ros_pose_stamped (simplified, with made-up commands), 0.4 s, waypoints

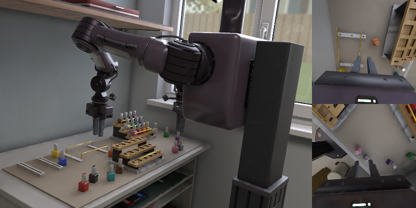R 387 -249 117, 0 0 -100, 87 -48 0, 29. L 545 109 111, 0 0 -100, -99 -14 0, 19. Base. Camera -401 857 470, 64 -75 -18, -74 -66 9
right_pose: {position: {x: 0.3868, y: -0.2490, z: 0.1173}, orientation: {x: -0.861, y: -0.508, z: -0.002, w: 0.001}}
right_gripper: {position: 0.0289}
left_pose: {position: {x: 0.5451, y: 0.1089, z: 0.1110}, orientation: {x: 0.754, y: -0.657, z: -0.001, w: 0.001}}
left_gripper: {position: 0.0191}
base: {forward: 0.0000, left: 0.0000, turn_left: 0.000}

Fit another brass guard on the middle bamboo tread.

right_pose: {position: {x: 0.3865, y: -0.2493, z: 0.1172}, orientation: {x: -0.861, y: -0.508, z: -0.002, w: 0.001}}
left_pose: {position: {x: 0.5645, y: 0.1171, z: 0.0712}, orientation: {x: 0.753, y: -0.657, z: -0.002, w: 0.003}}
base: {forward: -0.0003, left: 0.0002, turn_left: 0.000}
